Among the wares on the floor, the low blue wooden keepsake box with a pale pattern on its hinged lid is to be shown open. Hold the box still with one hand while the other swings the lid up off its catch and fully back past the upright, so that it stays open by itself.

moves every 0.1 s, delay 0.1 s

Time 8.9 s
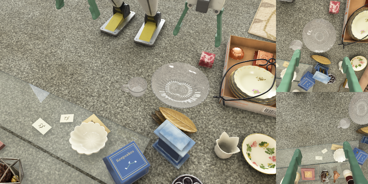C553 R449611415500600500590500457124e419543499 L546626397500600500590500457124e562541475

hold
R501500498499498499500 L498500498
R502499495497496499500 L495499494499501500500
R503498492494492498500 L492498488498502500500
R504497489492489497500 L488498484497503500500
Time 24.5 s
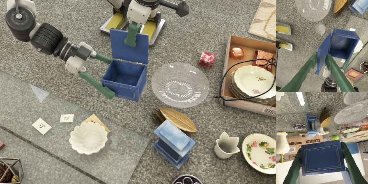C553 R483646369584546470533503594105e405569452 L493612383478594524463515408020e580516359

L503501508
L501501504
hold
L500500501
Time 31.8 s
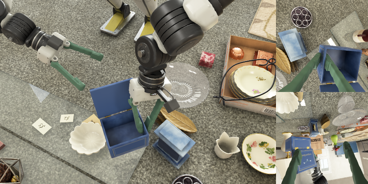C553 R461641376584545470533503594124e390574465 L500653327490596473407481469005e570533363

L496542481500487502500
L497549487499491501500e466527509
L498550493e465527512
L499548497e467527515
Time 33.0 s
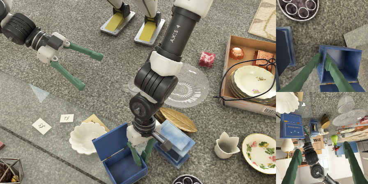C553 R461641376584545470533503594124e390574465 L499693319493596472415479452005e536558376

L499500500500500500512
hold
hold
hold
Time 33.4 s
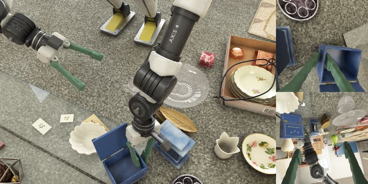C553 R461641376584545470533503594124e390574465 L498692319493596472415480452018e535558376

L500499500
L499489502
L498477504
L500465502
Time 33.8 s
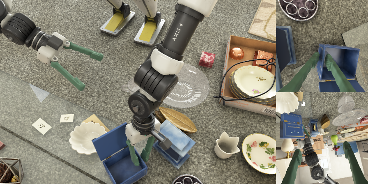C553 R461641376584545470533503594124e390574465 L498689320493596471415479452018e538557374

L500456500500500500540
L503453496500500500540
L505454493501500500540
L505461492501500500540e520476488
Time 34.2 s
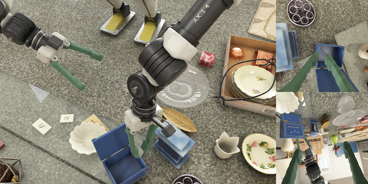C553 R461641376584545470533503594124e390574465 L499670320493595471415479452024e554546367

L504470494501500500540e513481491
L502483497501500500540
L501494498500500500540
L500500499500500500540
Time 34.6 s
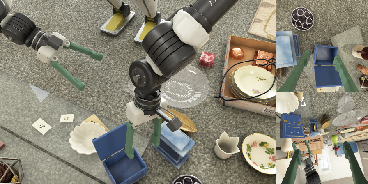C553 R461641376584545470533503594124e390574465 L500659317493596471415479452080e561539363

L500501500500500500537
hold
hold
hold
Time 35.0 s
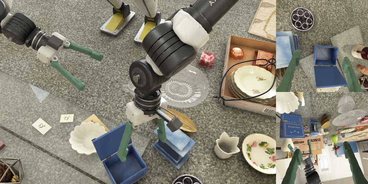C553 R461641376584545470533503594124e390574465 L500659317493595471415479452124e561539363

hold
hold
hold
L500501500
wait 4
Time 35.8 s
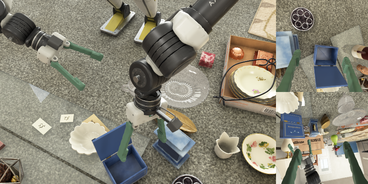C553 R461641376584545470533503594124e390574465 L500659317493595471415479452124e561539363

hold
hold
hold
hold
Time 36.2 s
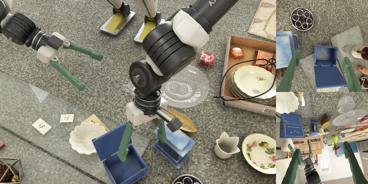C553 R461641376584545470533503594124e390574465 L500659317493595471415479452124e561539363

hold
hold
hold
hold
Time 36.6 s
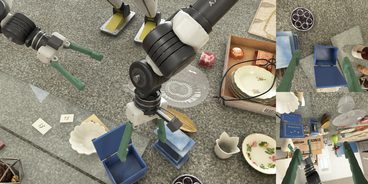C553 R461641376584545470533503594124e390574465 L500659317493595471415479452124e561539363

done
